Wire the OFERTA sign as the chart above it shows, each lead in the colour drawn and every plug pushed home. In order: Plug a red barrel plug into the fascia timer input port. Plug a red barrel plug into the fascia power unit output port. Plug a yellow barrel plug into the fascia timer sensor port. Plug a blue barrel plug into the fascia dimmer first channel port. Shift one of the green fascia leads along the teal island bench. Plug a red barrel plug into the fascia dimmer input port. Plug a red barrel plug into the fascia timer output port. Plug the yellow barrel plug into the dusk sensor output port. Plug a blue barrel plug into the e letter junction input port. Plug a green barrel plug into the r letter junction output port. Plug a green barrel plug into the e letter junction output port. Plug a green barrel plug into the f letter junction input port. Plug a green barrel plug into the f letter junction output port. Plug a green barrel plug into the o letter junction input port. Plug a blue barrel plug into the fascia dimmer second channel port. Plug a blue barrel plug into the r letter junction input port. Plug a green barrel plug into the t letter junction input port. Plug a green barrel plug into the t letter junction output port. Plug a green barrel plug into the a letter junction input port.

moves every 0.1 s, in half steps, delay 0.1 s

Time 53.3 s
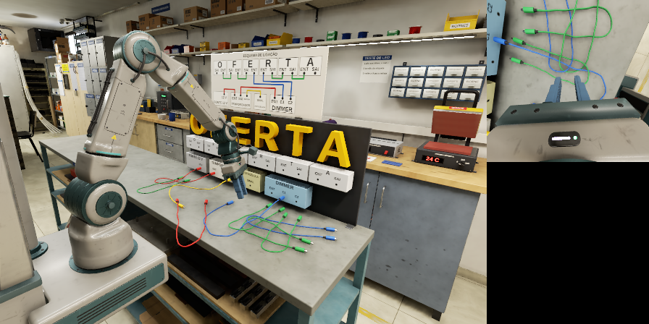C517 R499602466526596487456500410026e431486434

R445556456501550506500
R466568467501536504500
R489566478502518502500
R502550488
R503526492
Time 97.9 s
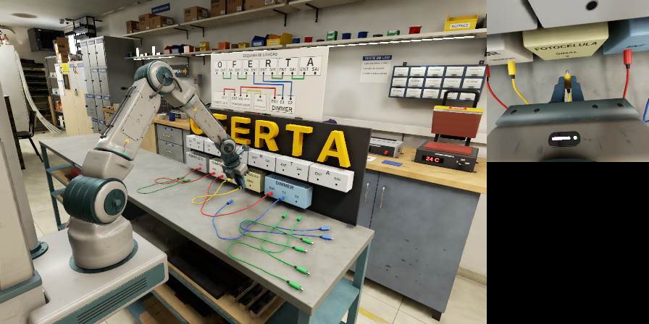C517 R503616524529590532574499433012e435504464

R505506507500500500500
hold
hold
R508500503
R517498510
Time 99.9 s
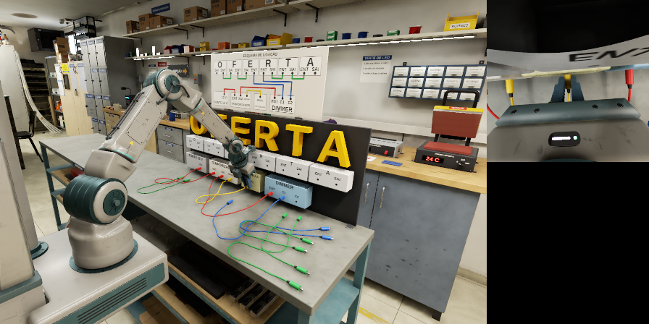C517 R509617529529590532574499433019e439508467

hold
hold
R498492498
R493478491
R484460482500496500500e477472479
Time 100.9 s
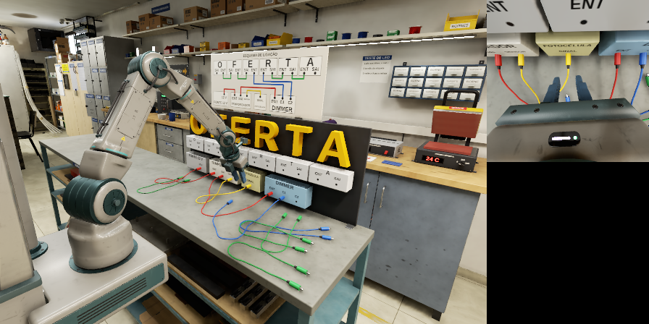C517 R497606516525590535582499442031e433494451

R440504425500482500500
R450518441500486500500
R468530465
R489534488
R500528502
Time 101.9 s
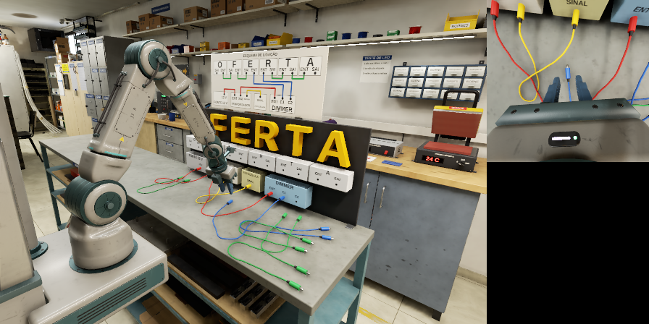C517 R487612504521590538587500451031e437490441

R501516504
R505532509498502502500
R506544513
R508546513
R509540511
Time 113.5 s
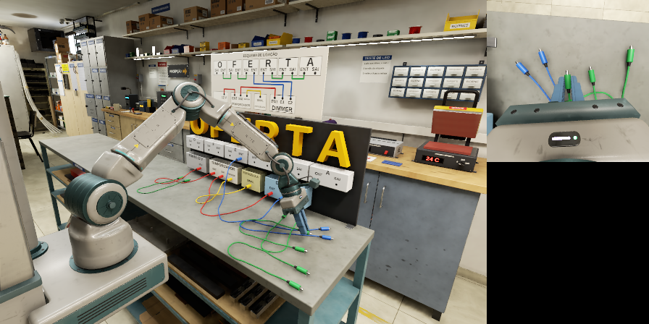C517 R551614441535591479451499413012e455515464

R456418542500466500500
R458428543500460500500e436436465
R458434541500460500500
R456438544498460500500
R453440546500460500500
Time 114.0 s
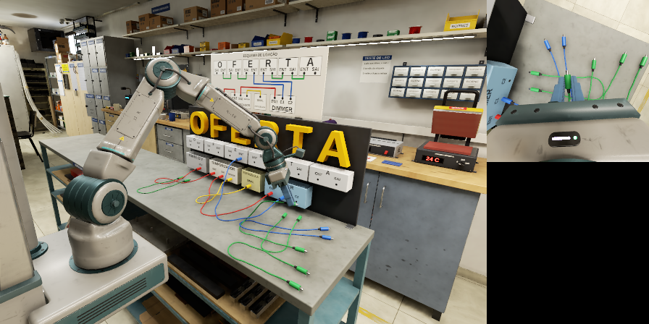C517 R540595452541591491482499402012e439499455

R453442546500458500500
R453444548500458500500
R454448554500460500500
R455454561500460500500
R460468569500460500500
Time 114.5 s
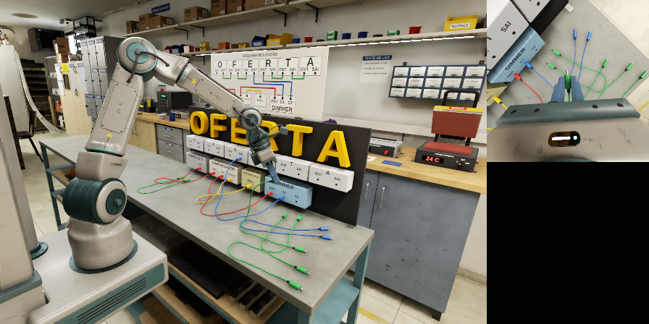C517 R528582465541591506518499402012e427488442

R463480578500458498500
R467490582500458498500
R466490584502460500500
R469492583502460500500
R468494584502460500500
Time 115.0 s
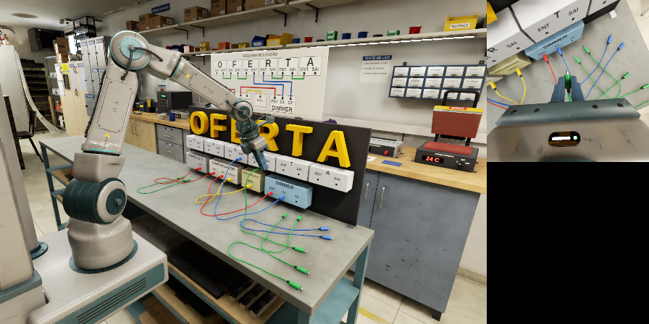C517 R520578485537591521551499414012e426487439

R467500590502460500500
R473510593500462500500
R497534582500470498500
R519552565502480498500
R532550545502490500500
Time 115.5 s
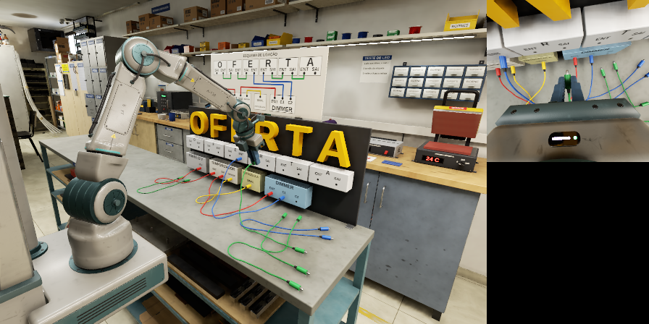C517 R517584506530590531573499432012e432491446

R528532532
R516514518
hold
hold
hold
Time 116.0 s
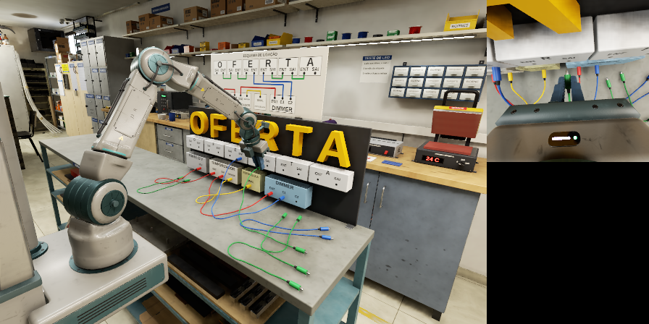C517 R520588510529590532574500433012e436495450

hold
R512498504e502506512
R519496509
R520498513
R515500512
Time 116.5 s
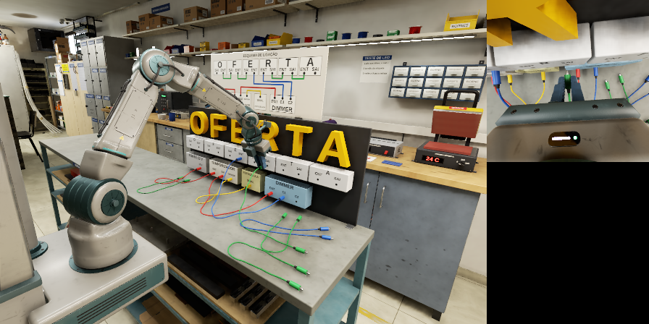C517 R523588512529590531574499433012e437496453

R513500512
R512500514
R516500516
R518500519
R518500519500500498500
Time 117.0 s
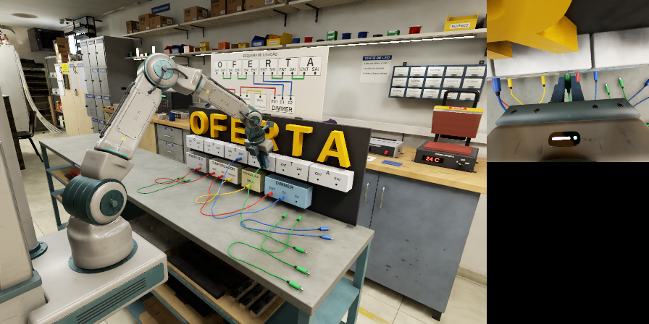C517 R525588514528591531574500433012e440499455

R512500514
R504500503
R496500497
R497500495
hold
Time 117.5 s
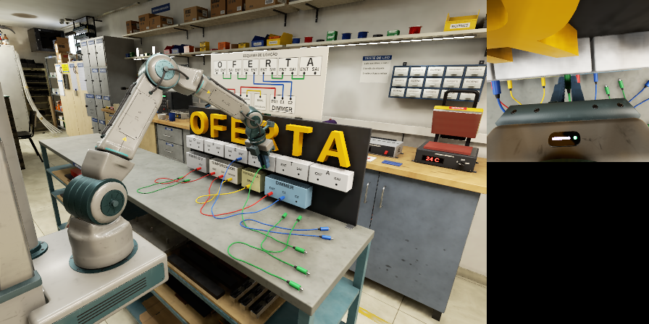C517 R526588515529590531574499433012e439498455

R497498495
hold
hold
R497498495500500502518
hold
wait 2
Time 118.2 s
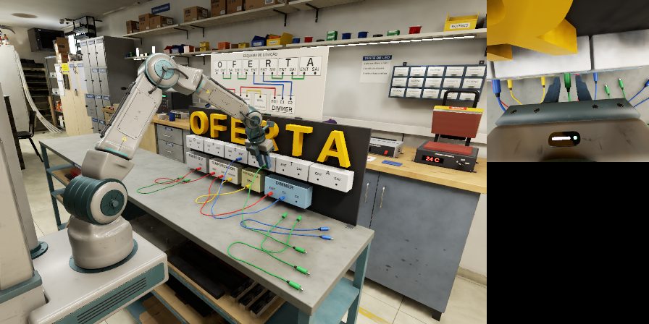C517 R526588514529591531574500433030e439498455

R496492497
R491476491
R492466473500498498500
R499472449500494498500
R514498429500490500500
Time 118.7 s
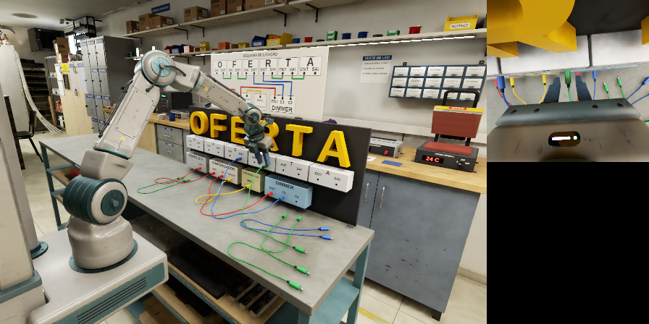C517 R524583511529590532575499434030e437494450

R527530419500488502500
R538556416500486500500
R540564415500484500500
R540564415500484500500
R540564415500484500500
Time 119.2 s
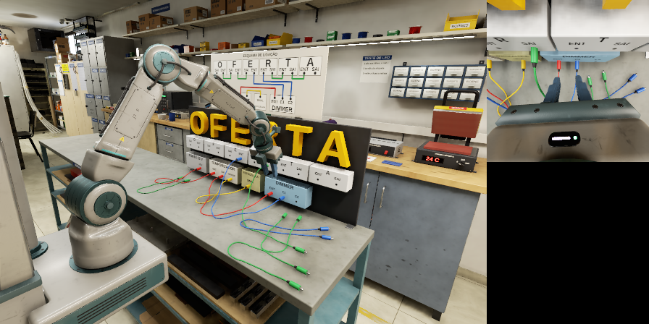C517 R532593490525590535582500443030e448494440

R536566426500486500500
R532568442500490500500e554528485
R525562465
R516552488500498500500
R508534501
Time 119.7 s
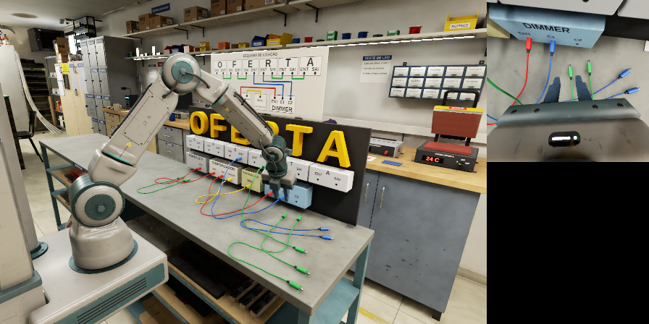C517 R539609476521590537587500451030e461501436

R504516503
hold
hold
hold
R503516506
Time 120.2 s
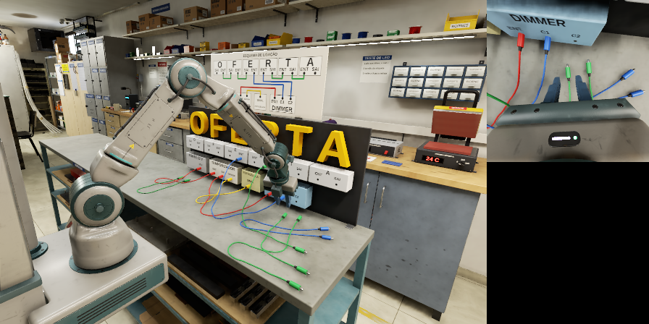C517 R540612476521590537587500451030e463502437

R505532511
R508546513
R508546513500498500500
R508542513
R507536511
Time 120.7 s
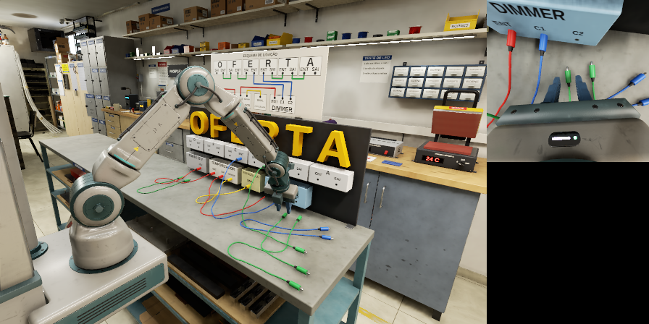C517 R542622479520590537588500452030e469508439

R505526509
R503518506
R502508502
hold
hold
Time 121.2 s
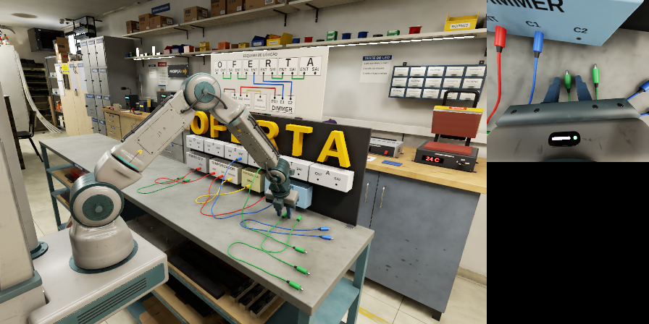C517 R543626480521590538588500452030e471510440

R500500500500500500491
hold
hold
hold
R500500500500500500479
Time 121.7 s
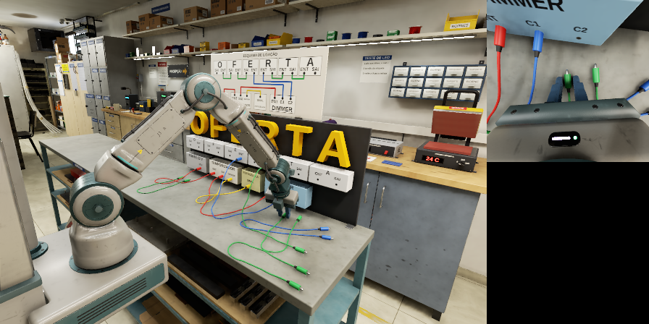C517 R543626480521590538588500452021e471510440

hold
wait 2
R500496500
R496478499
R488456496
R471430494500502500500
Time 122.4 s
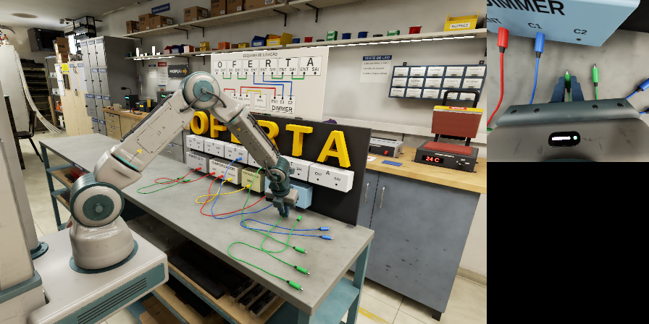C517 R542622480521590538588500452012e469508439

R453414492
R435410489500504500500
R421416489500504500500
R410426496500506500500
R400434505498506502500
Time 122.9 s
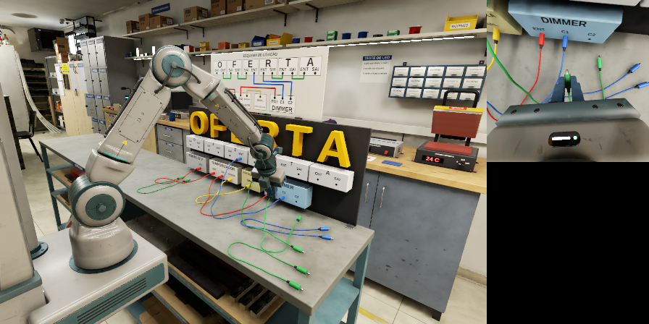C517 R525602478523590537586500448012e448492433

R395446516498506502500
R395456528500506502500
R395466542500508500500
R398470553500508500500
R401474563500506500500
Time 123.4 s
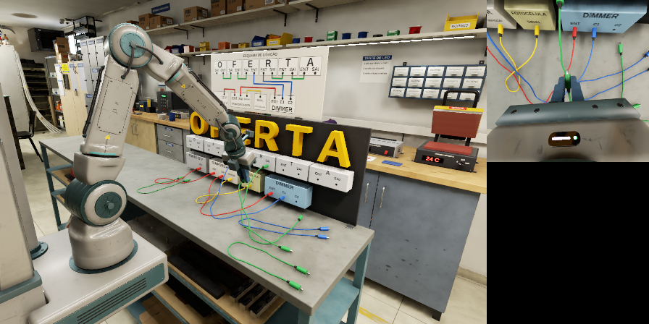C517 R499590486525590535582499443012e427483427

R406478570500506502500
R413478577500508502500e456496508
R418476582500508500500e459500517
R423474588500508500500
R433474594500508500500
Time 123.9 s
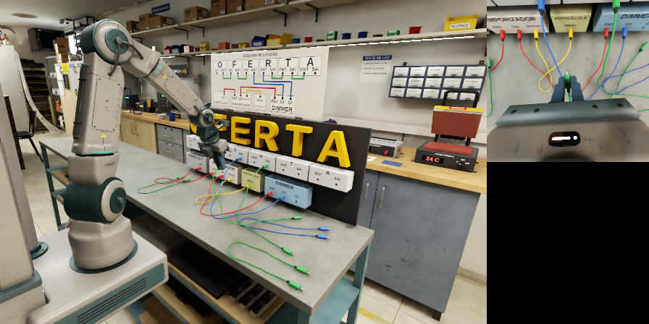C517 R478584506527590533579499438012e416482429

R448480602502508500500
R465486610502506500500
R491498614502506500500
R513510613
R531526599500504500500
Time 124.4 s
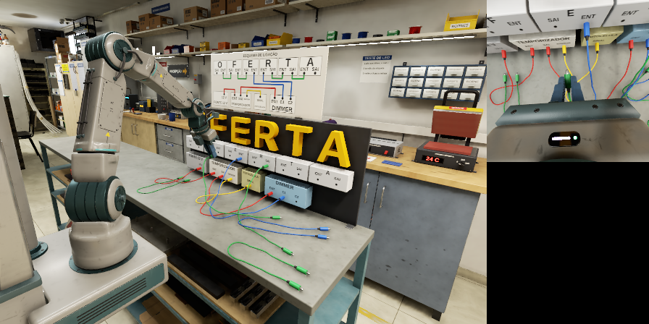C517 R471582533529590532575499434012e413489447

R541532582
R540528560
R535518541
R520508519
hold
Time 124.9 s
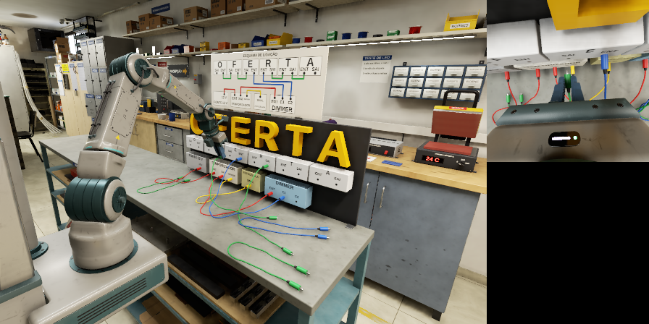C517 R480588547530590531574499433012e418498462

hold
hold
R502500500
hold
hold
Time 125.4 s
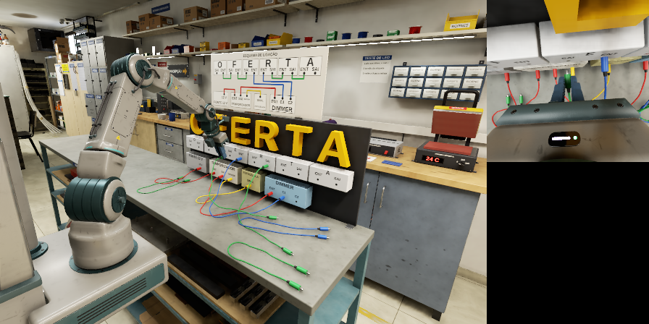C517 R480588547530590531574499433012e418498462

R508500503
R517500508
R519500511500500502500
R515498512
R513498512
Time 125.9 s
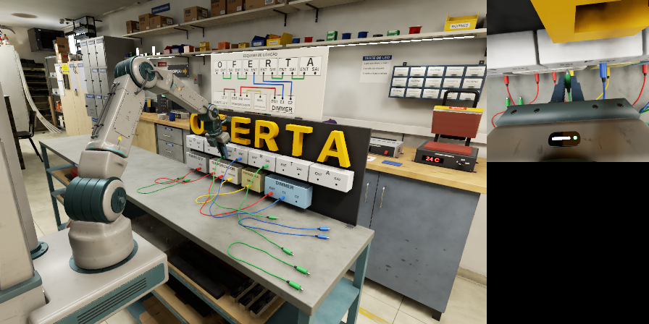C517 R483588549529590531574499433012e420500463

R512500514
R516500516
R519500521
R517502521
hold
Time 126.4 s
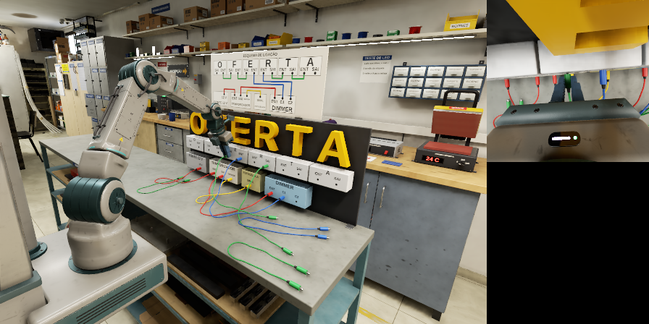C517 R485588551528591530574499433012e423502466

R503500506
R498500500
R496500497
hold
hold
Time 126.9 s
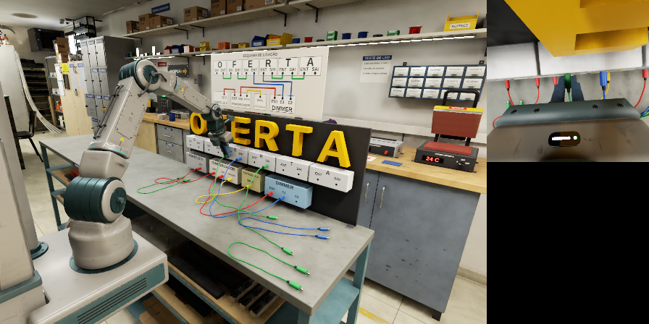C517 R485588551529590532574499433012e422501465

hold
R499500496500500500518
R496500497
hold
hold
R501492496
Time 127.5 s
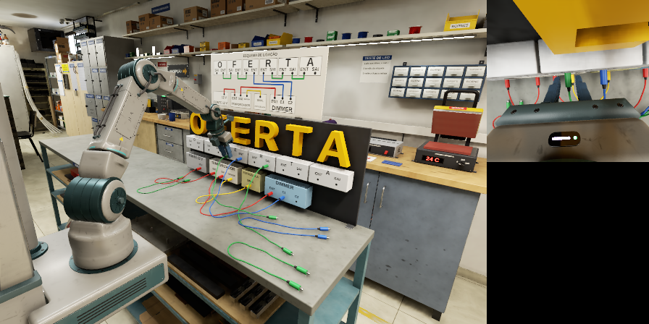C517 R485588551529590532574499433030e421501465

R495476489500502500500
R487462474498506500500
R481456447498514502500
R484464425498524502500
R497480415498534502500e461470460
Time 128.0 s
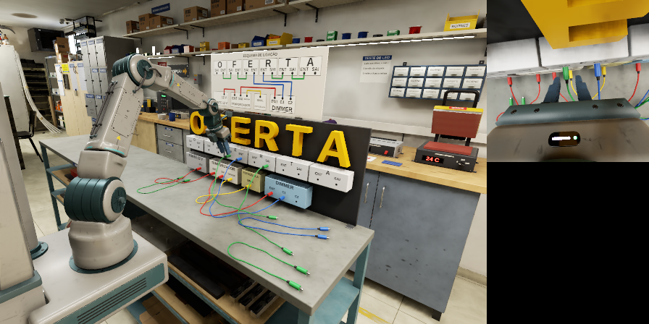C517 R482581544531591529570499429030e416495457

R511496417497538504500e469480474
R523504420497540504500
R535504420497540504500
R543504421495540503500
R546504426497540506500
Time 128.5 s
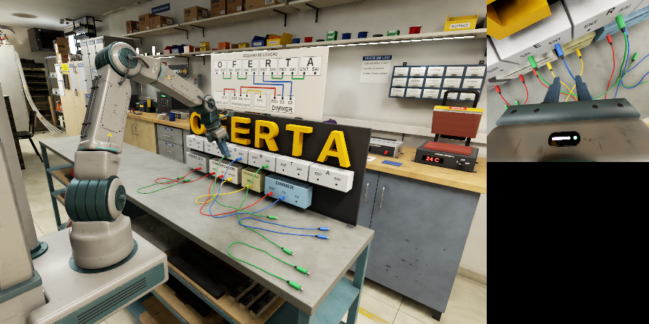C517 R487580523536592516543499410030e412491452

R550504430497540506500
R552504430499540504500
R554506433497540504500
R556508429499538504500
R565510424499532504500
